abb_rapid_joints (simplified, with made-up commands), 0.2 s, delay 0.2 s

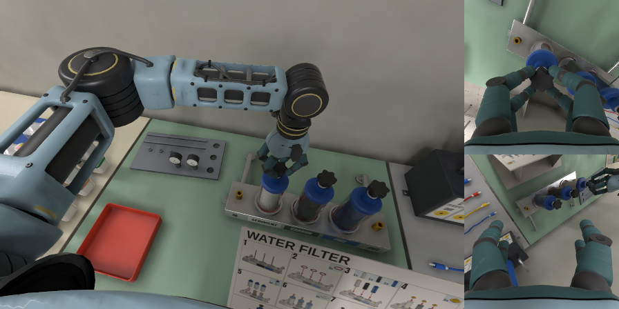R joints 35 106 -20 94 -47 96 115, 375 -436 1254, 12 47 -88, 34 81 48, 112, tips 19 -66 131, 19 66 131, -19 66 131, -19 -66 131. L joints 91 13 -93 92 91 -87 -165, 434 -23 1063, 0 0 -100, 45 -89 0, 19, tips 19 18 130, 19 -17 130, -19 -17 130, -19 17 130. Torso joints 808. Base. Head 14 53. Camera 126 16 1500, 58 15 -80, 25 -97 0
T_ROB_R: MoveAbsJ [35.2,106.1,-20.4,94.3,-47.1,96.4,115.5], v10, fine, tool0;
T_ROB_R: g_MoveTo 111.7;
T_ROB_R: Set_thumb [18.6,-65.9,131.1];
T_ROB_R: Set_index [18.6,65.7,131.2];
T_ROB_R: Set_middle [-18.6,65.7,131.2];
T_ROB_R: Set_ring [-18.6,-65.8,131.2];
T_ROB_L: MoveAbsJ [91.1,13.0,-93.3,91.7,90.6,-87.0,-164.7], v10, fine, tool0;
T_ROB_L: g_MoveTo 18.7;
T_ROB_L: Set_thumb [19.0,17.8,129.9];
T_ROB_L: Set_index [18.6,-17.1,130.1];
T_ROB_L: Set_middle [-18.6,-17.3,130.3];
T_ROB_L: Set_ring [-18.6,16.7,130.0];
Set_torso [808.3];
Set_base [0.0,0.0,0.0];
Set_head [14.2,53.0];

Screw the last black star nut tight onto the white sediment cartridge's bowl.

T_ROB_R: MoveAbsJ [35.1,106.1,-20.3,94.3,-47.2,96.4,115.6], v10, fine, tool0;
T_ROB_R: Set_thumb [18.6,-65.8,131.2];
T_ROB_R: Set_ring [-18.6,-65.7,131.2];
T_ROB_L: MoveAbsJ [91.2,13.1,-93.2,91.8,90.7,-87.1,-164.7], v10, fine, tool0;
T_ROB_L: g_MoveTo 39.4;
T_ROB_L: Set_thumb [18.8,27.5,131.2];
T_ROB_L: Set_index [18.6,-27.3,131.4];
T_ROB_L: Set_middle [-18.6,-27.6,131.4];
T_ROB_L: Set_ring [-18.6,27.6,131.2];
Set_base [0.0,-0.1,0.0];
Set_head [14.4,53.0];
